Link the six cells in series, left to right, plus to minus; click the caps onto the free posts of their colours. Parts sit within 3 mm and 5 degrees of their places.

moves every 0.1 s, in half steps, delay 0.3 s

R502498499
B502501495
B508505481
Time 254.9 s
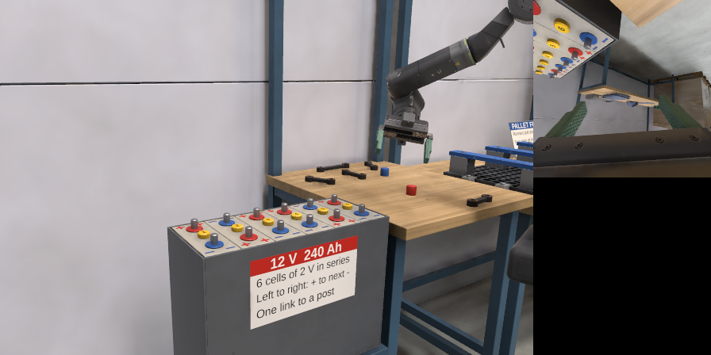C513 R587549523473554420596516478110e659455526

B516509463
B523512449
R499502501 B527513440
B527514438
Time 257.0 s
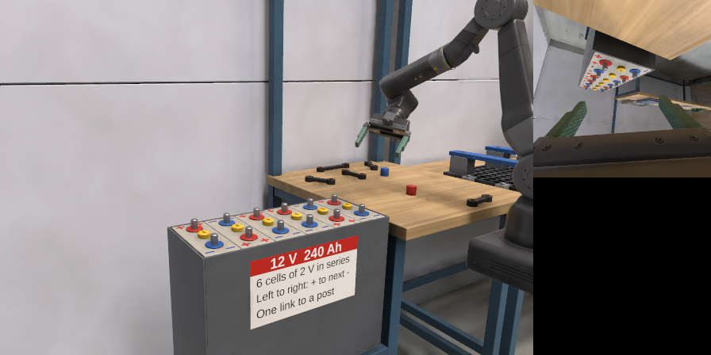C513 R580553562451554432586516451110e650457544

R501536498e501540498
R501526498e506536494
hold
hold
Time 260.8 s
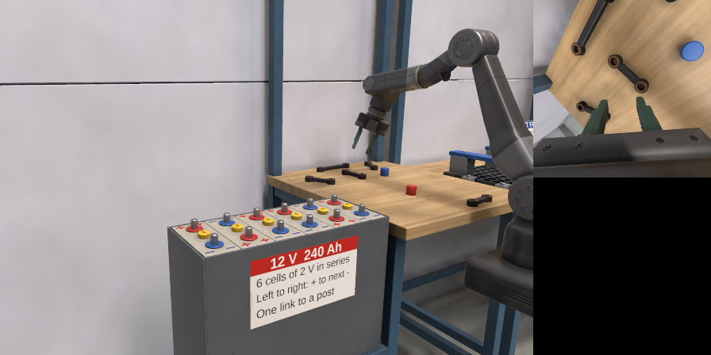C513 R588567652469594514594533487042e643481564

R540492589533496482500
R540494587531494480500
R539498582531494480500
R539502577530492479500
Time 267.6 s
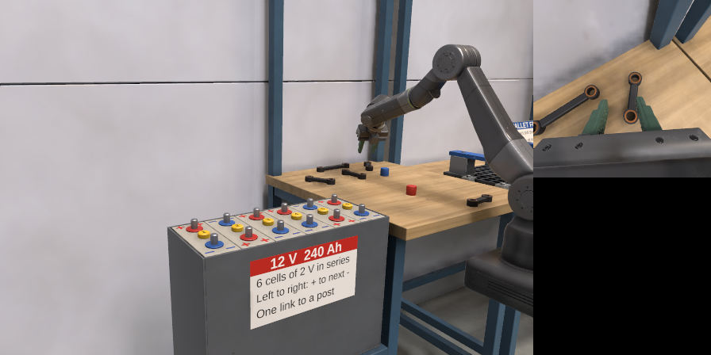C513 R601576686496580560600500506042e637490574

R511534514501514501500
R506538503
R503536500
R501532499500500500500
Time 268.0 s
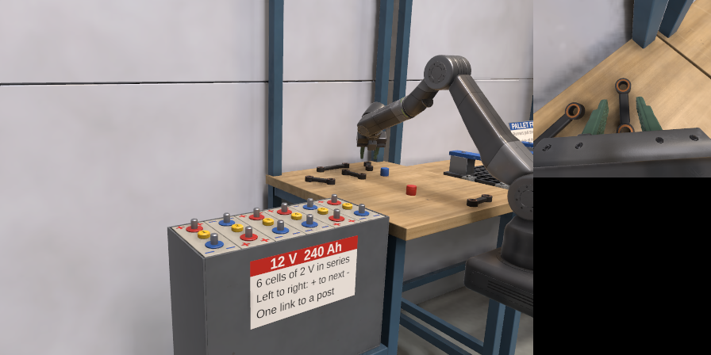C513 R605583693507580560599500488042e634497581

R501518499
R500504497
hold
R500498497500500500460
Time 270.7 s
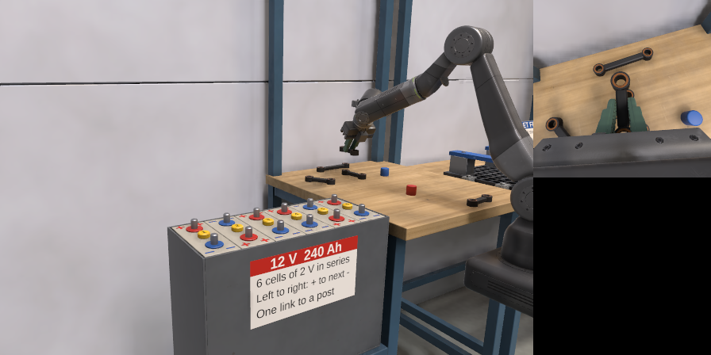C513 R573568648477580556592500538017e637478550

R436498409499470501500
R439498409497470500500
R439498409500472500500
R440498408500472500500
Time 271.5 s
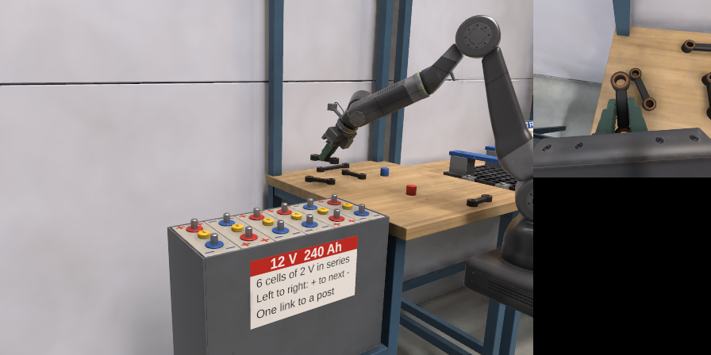C513 R547568611457580542569499573017e635475537

R440498408499470501500
R441498409499470501500
R440496408500470500500
R441498406500470500500
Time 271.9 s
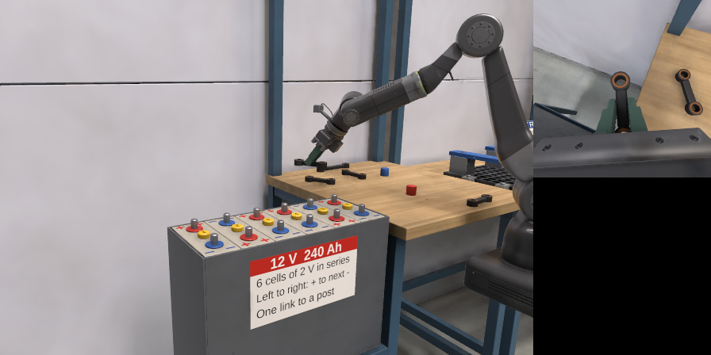C513 R533568590448580531551499586017e632475531

R441498406500470500500
R443496408499470501500
R443496408499470501500
R443498408500470500500
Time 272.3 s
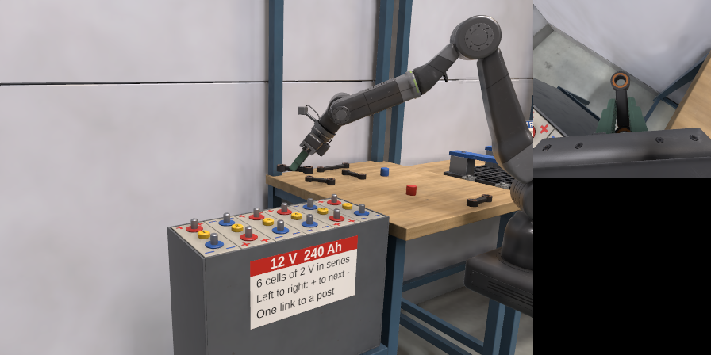C513 R517568567442580516527499596017e625477525

R443498408500470500500
R443498408499470501500
R443496408499470501500
R443496408499470501500
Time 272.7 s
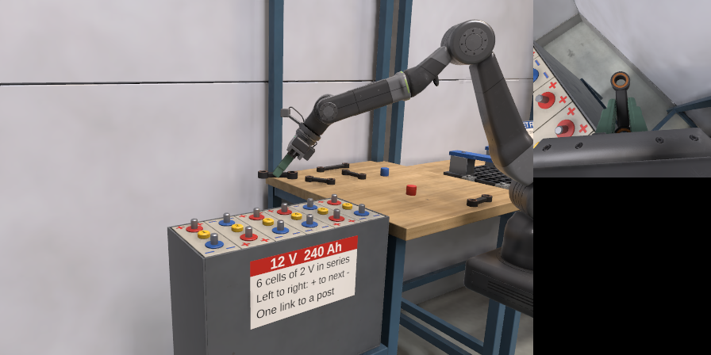C513 R504568546440580503504499600017e618481521

R443496408500470500500
R444498409500470500500
R446500408499470501500
R446500408499470501500
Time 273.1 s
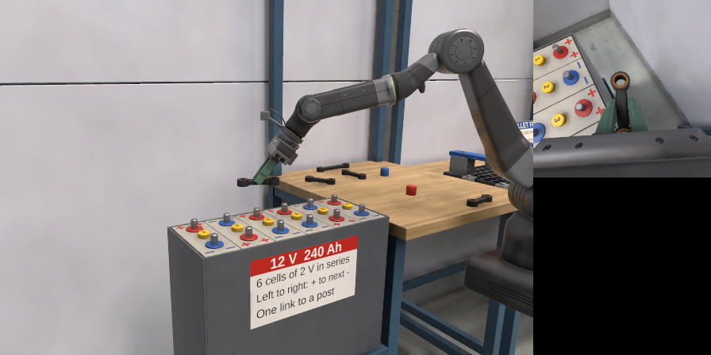C513 R490568526441580489481500598017e609488515

R447504412499472501500
R451508419499474501500
R464508440501480501500
R476506459501486501500
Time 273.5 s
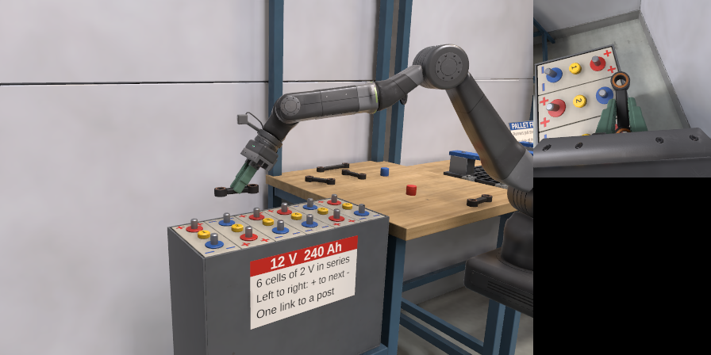C513 R479569508445580477462500592017e601495511

R492500480
R500498494
R503496500
hold
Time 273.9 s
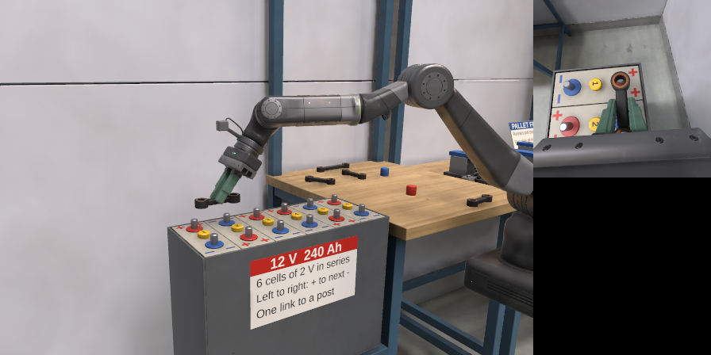C513 R470571494449580469448500585017e592505507

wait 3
R503496503
hold
hold
R503498500
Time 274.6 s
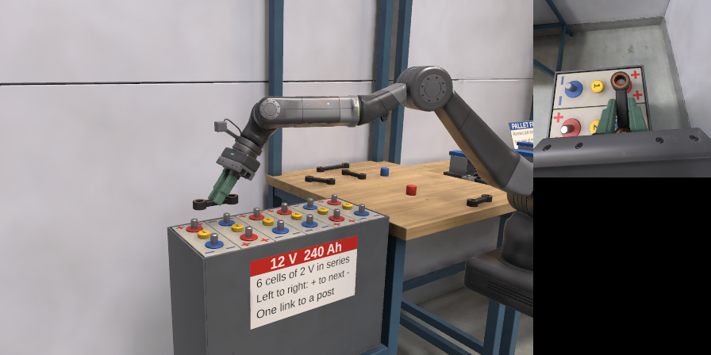C513 R470571493449580469447500585017e592505506

hold
R497504497
R486514491499500501500
R483524489
R490526493
R497524497
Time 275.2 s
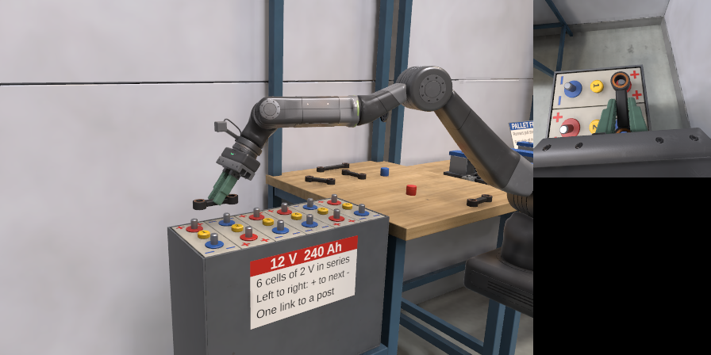C513 R470571493449580469448500585017e591506506

R503526500
R503526500
R501530499
R503518500
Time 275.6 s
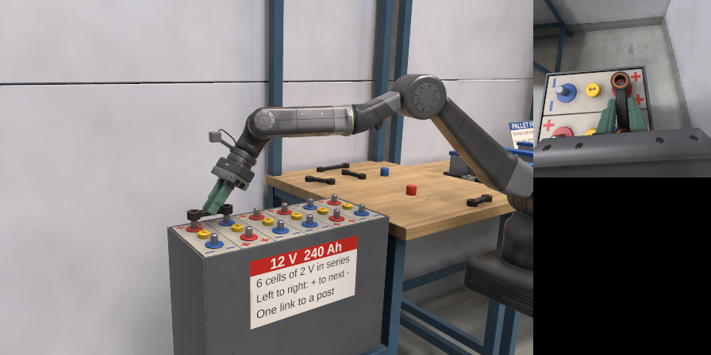C513 R467578491449580468447500585017e588510506

hold
hold
R503498500
hold
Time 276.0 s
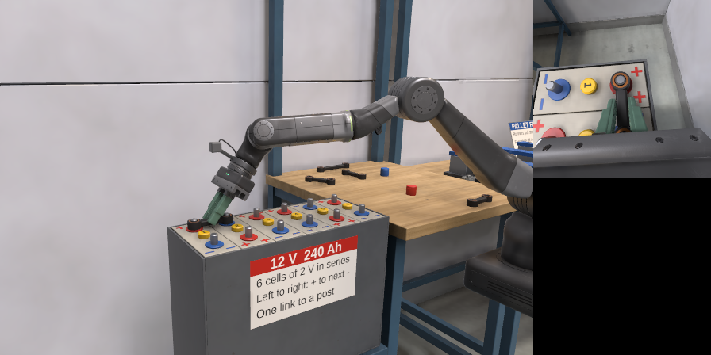C513 R467583492448580468448500585017e587511506

hold
hold
R503498500500500500512
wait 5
R500496500
R501480499
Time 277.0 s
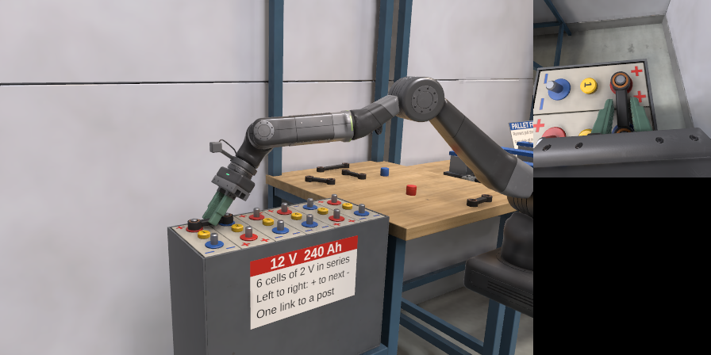C513 R467583491448580468448500585029e587511506

R504458501
R518442524500506500500
R535442555500512500513
R549454578500516500500
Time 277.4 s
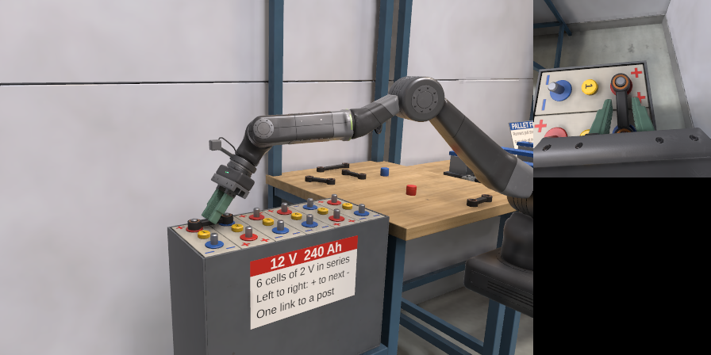C513 R467580491448580468448500585029e588511506

R557474590500520500500
R559488594500522500500
R560494595500520500500
R560496595501520499500
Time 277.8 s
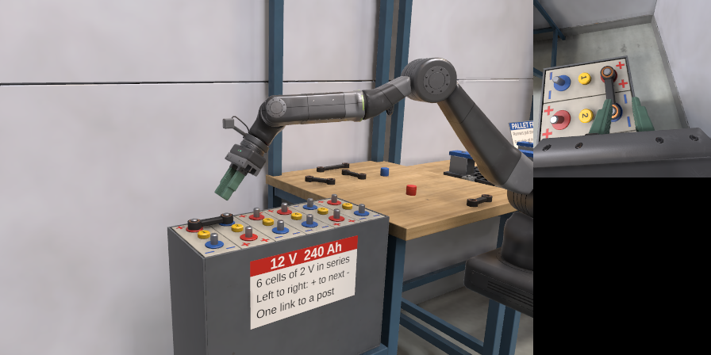C513 R475570504446580473456500590030e595501510

R560498595501522499500
R560498595500522500500
R561498597500520500500
R561498597501520499500
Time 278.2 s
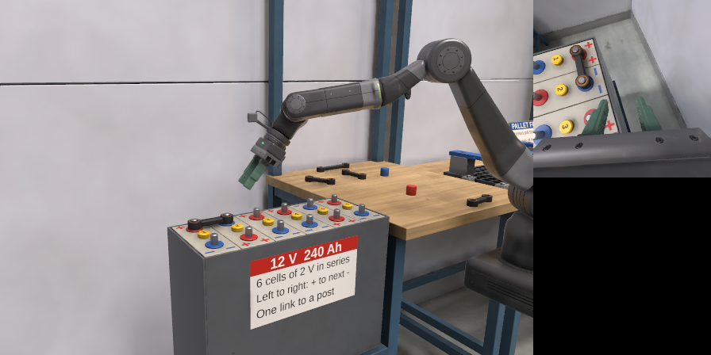C513 R489569528442580484473500596042e608488519

R560498595501522499500
R560498595500522500500
R560498595500520500500
R561498597500520500500
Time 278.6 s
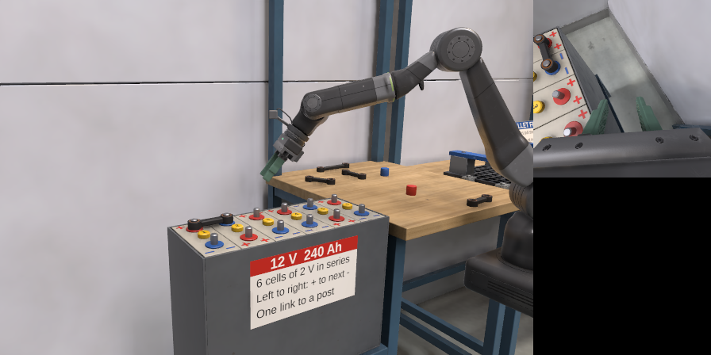C513 R500569547440580492487500599042e615484524

R561498597500522500500
R563498595501522499500
R561500594501522499500
R560498595500522500500
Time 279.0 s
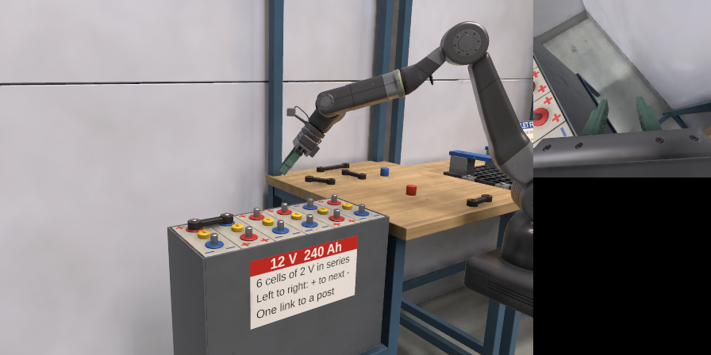C513 R515569571439580502505501600042e624479532

R563498595500520500500
R563498595500520500500
R563498595500522500500
R563502595501522499500
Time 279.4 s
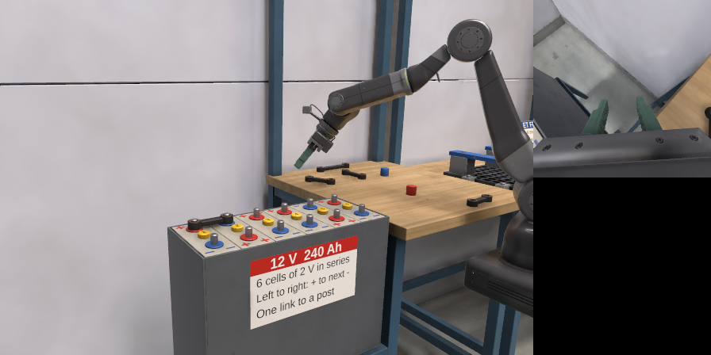C513 R527569590441580511519501598042e628478536

R561508594501520499500
R557518590500520500500
R554528584500520500500
R543530564500514500500
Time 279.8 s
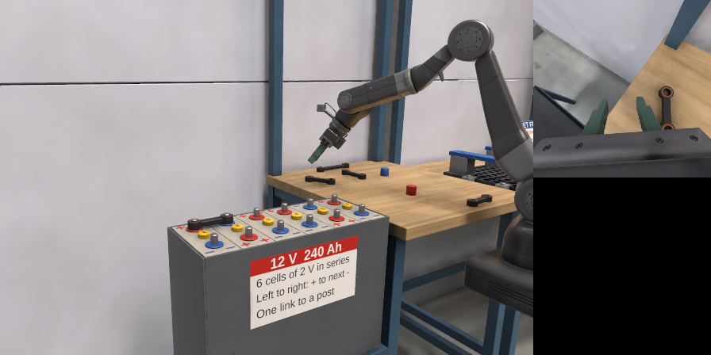C513 R540569611444580520534500594042e632477542

R529526541501510499500
R517516520
hold
hold
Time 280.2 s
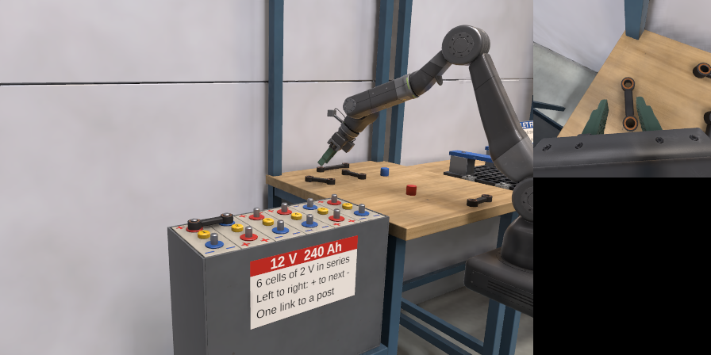C513 R551576628447580527546501589042e632480551

hold
hold
hold
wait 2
R501498499
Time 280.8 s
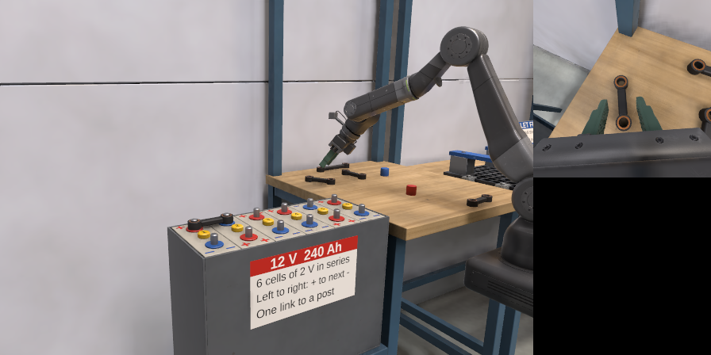C513 R551577629447580528547500588042e632480552

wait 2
R491518503
R483538506500500503500
R482548507
R489544506501502501500
R494540503
R497532500
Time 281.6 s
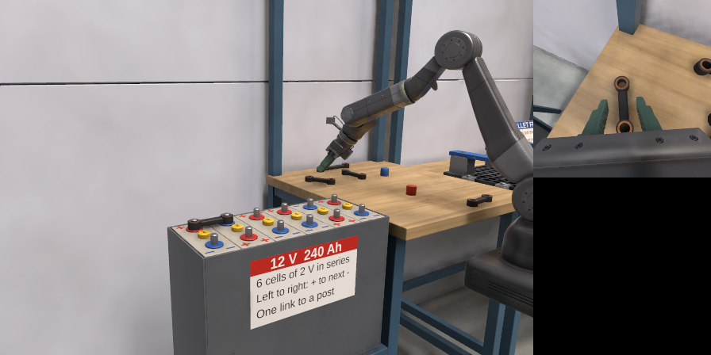C513 R548584630447580528547501588042e628484555

R500518500
hold
hold
R501498499500500500460
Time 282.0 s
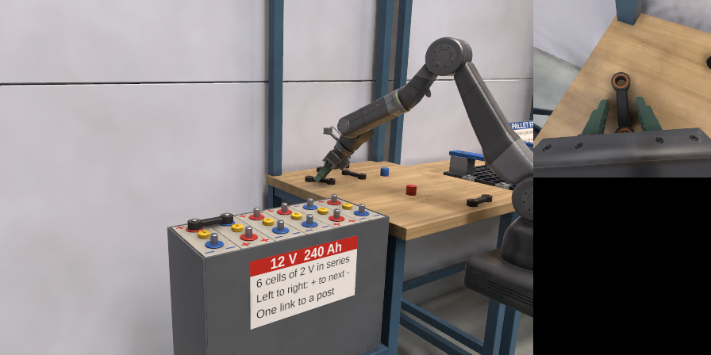C513 R547591631447580529548500588042e625486557

R501498499500500500460
R501498499500500500460
hold
R501498499500500500461
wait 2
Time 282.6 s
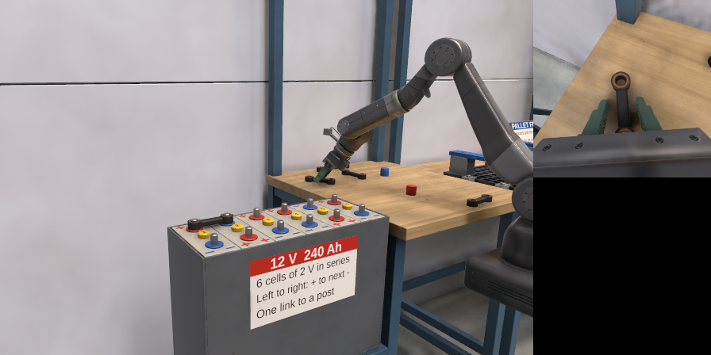C513 R547591631447580529548500588028e625487557

hold
R503498500
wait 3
R500474497
R499446490500498500500
R492424469500494500500
R484418446500490500500
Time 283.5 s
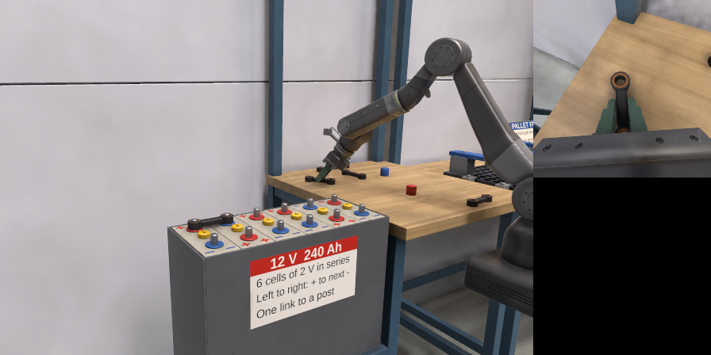C513 R547591631447580529548500588017e625487557

R477424425500484500500
R474442411500482500500
R470464401500480500500
R467480395500478500500
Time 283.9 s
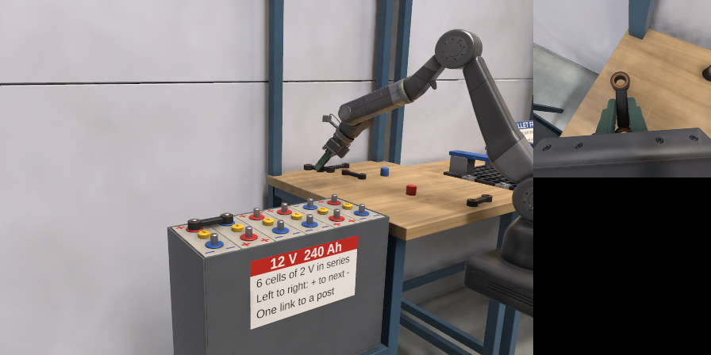C513 R544575622445580526543500590017e631479547

R466490394499478501500
R467496392499480501500
R467496389500480500500
R467498389500478500500
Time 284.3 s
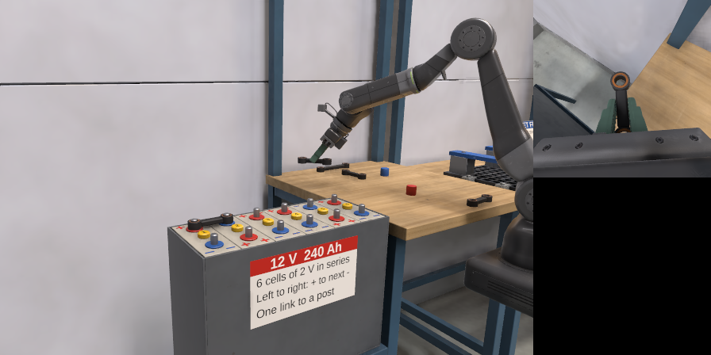C513 R538568603443580518530500595017e633476540

R467498392499478501500
R468498394499478501500
R468498391500478500500
R468498391500478500500
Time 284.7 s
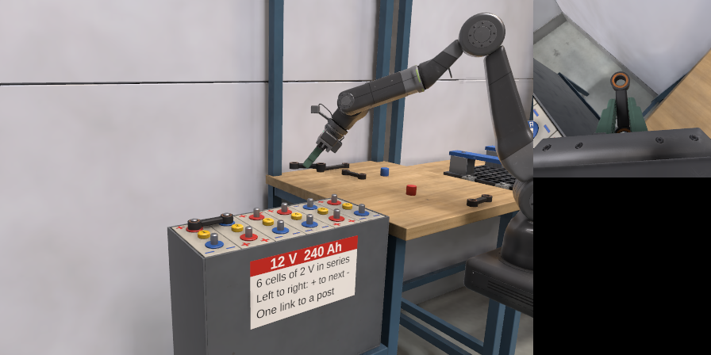C513 R530568579441580509514500599017e634474532

R470496392500478500500
R468496394499478501500
R467498392499478501500
R467498392500478500500
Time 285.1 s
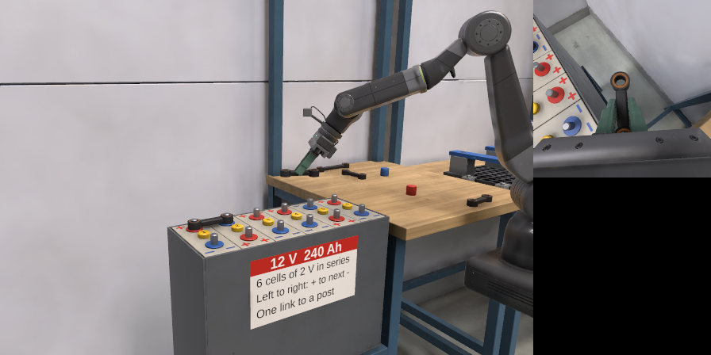C513 R522568555440580499498500600017e632474525

R470498392500478500500
R470496392499478501500
R470498392499478501500
R468498394499478501500
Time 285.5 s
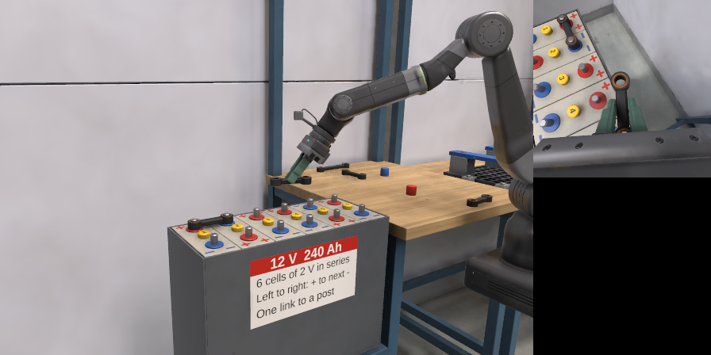C513 R514568528441580488479500598017e627476517

R468500394500480500500
R470504395500480500500
R471512399499480501500
R474518408499480501500
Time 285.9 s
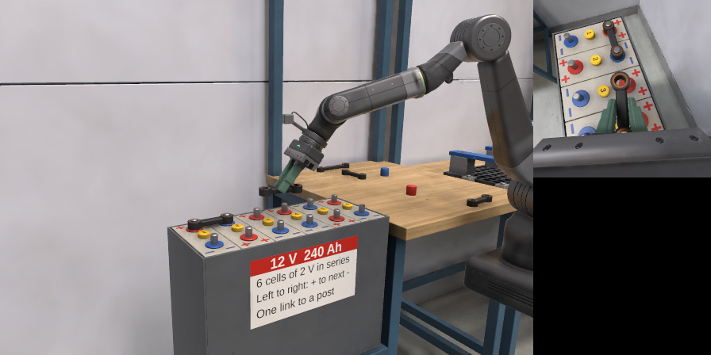C513 R506568504444580478463500593017e621480509

R481520429500484500500
R488518453500490500500
R496508479
hold
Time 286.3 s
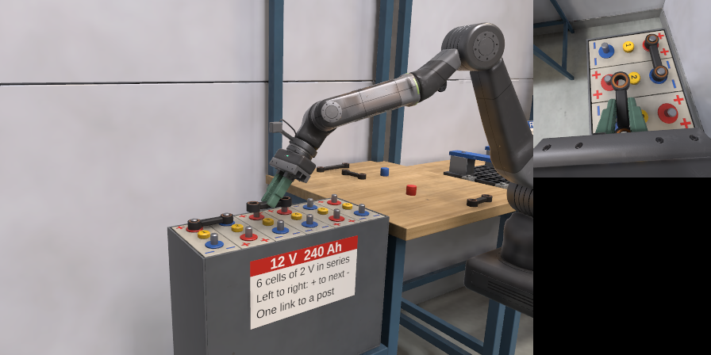C513 R500571485448580471451500587017e615484504

hold
R501498501
hold
hold
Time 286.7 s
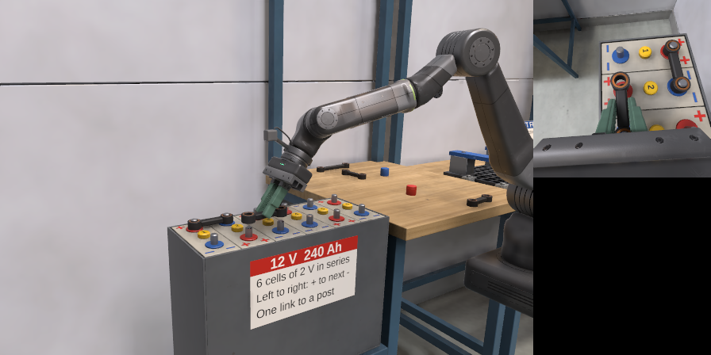C513 R499574478449580469448500585017e613486501

R503498503
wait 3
R501512501499500501500
R503526503499502501500
R503530503
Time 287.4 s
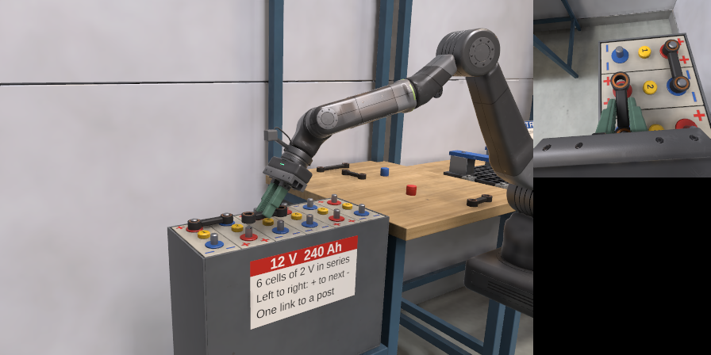C513 R499574479449580469448500585017e613486501

R503526500
R503526500
R501520501
R501510501
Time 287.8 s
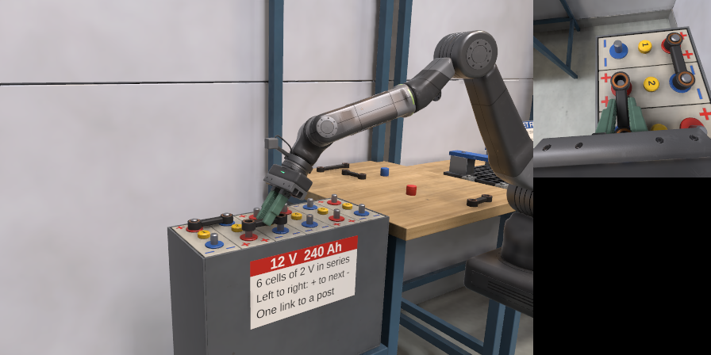C513 R499580479448580469448500586017e611488501

hold
hold
R501498501
hold
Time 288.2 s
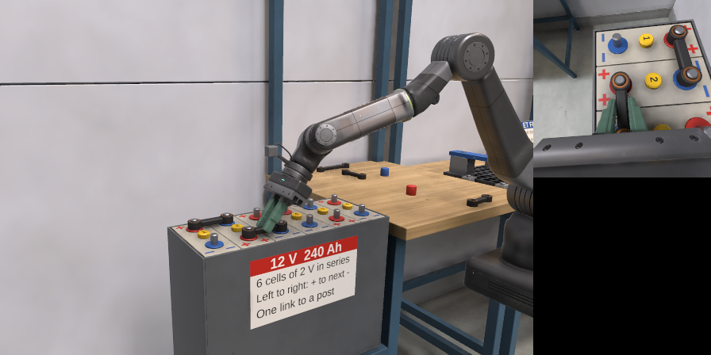C513 R499583479448580469448500586017e610489501

hold
hold
R501498501500500500512
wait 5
R501490499
R503470500
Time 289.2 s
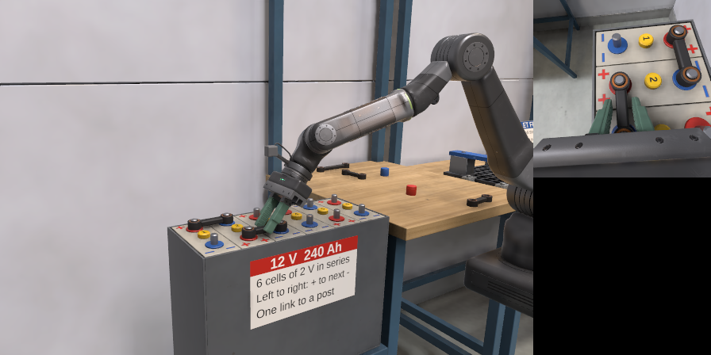C513 R499583479448580468448500586029e610489501

R507452513500504500500
R514442543500516500500
R519448571500528500513
R525464588500534500500
R526482595500536500500
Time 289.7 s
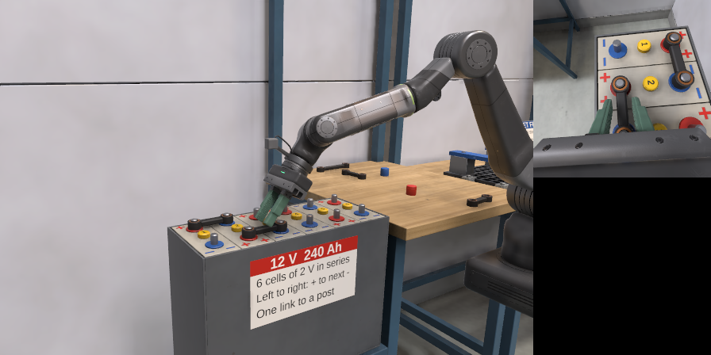C513 R499577480448580469449500586029e612486501

R526492598501538501500
R527496596501538501500
R529498598500536500500
R529498598500536500500
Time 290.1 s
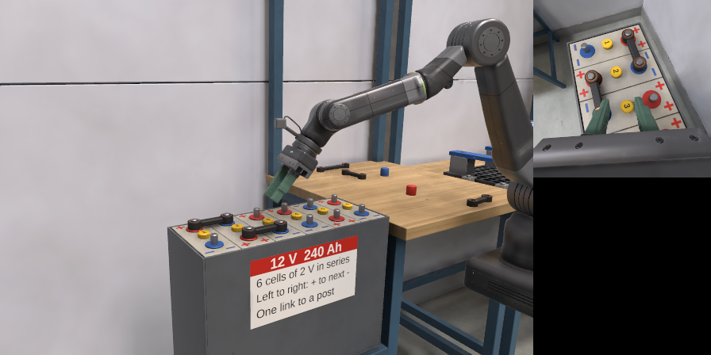C513 R504569501442580484475500597042e622479508

R529498598500538500500
R529500598501538499500
R529498598501538499500
R530498596500538500500
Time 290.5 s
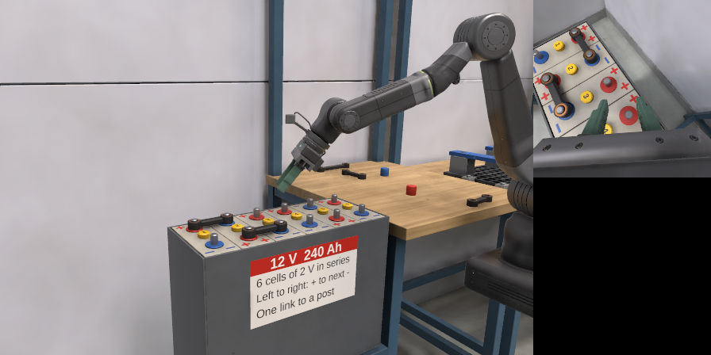C513 R509569520439579499499501600042e626477511

R532500598501538501500
R532500598501538501500
R532498598500538500500
R533498596500538500500
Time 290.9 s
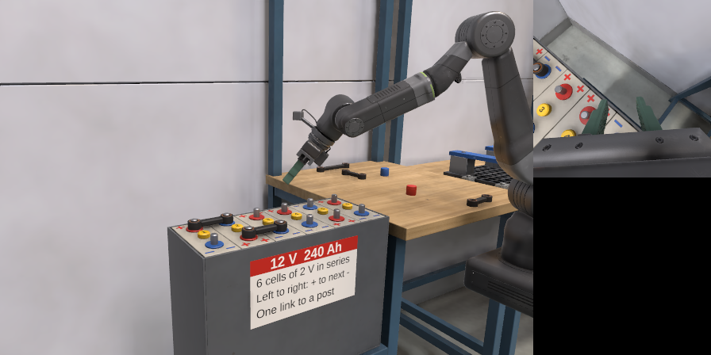C513 R516569544443580519531500595042e628476517

R533498596501538499500
R532498595501538499500
R532498595500538500500
R534498595501536501500
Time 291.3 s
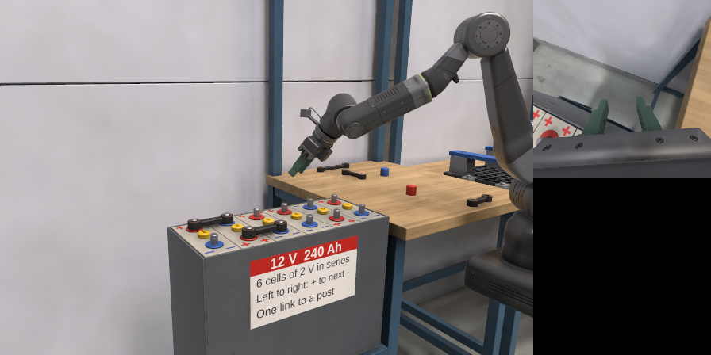C513 R522569563449580532554501584042e628476521

R534498595501536501500
R534498595500538500500
R534498595501538499500
R536498594501538499500
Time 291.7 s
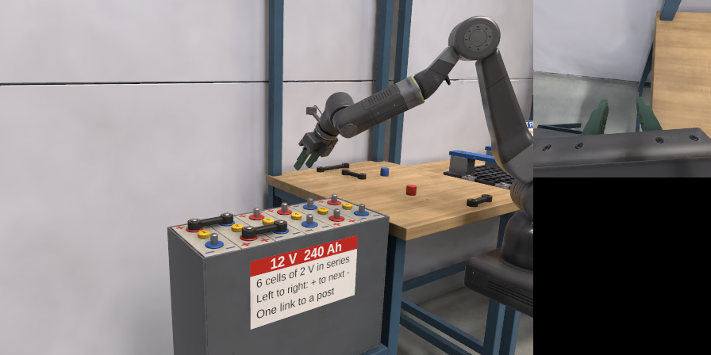C513 R530569587462580547578500563042e626478529

R536498594500538500500
R535498592501538501500
R535498592501536501500
R536498591500536500500
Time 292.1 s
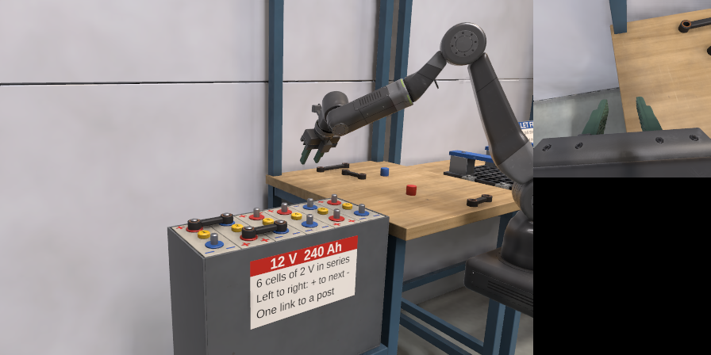C513 R536569605476580555591500541042e623480535

R536498591500538500500
R536498591501538499500
R536496591501536499500
R535496589500536500500
